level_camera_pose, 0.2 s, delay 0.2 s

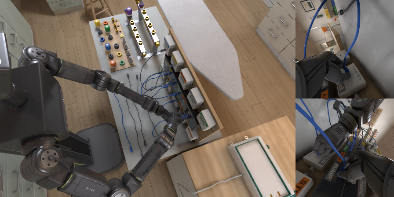R 192 877 277, 86 42 29, -32 0 95, 1, tips 14 30 105, 14 49 106, 6 37 53, -9 36 47, -18 35 43. L 183 982 308, 87 42 26, -28 0 96, 0, tips 14 -31 103, 14 -50 104, 6 -38 53, -9 -36 47, -18 -35 43. Base. Camera 1046, 0 92 40, 100 0 0
R548719319586542529468500595001t500500500i500500500m500500500r500500500l500500500 L546745327587542526472500596000t500500500i500500500m500500500r500500500l500500500 B500500500

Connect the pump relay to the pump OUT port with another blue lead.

R551719320587541529469500595000t502528487i505472486r500499500 L548745328587541526471500596000t500477489i504524488r500501501l501501501
